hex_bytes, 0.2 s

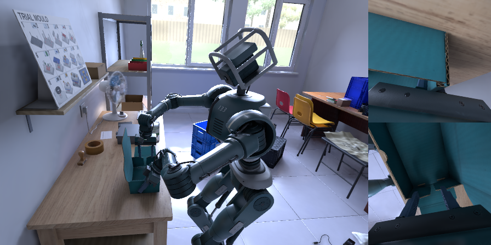R -174 625 1007, 0 100 -1, -100 0 -10, 54. L -165 678 797, -58 81 -10, 16 -1 -99, 10. Base. Camera 703, 2 38 92, 100 -6 0

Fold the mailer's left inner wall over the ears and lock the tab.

80080080080080080080880680581B7D88147FACFD800800800
